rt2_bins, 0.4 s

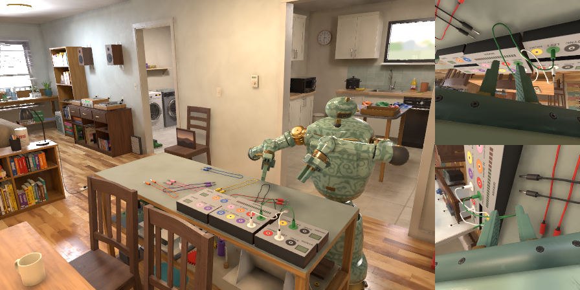R 602 -204 140, 73 25 -64, -51 -42 -75, 27. L 614 19 193, 52 -36 -77, 57 82 1, 27. Base. Camera 1853 594 758, -72 -64 -28, -66 75 -3

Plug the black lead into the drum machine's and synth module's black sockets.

0 129 129 116 86 114 168 193 128 128 128 128 128 128 193 128 128 128
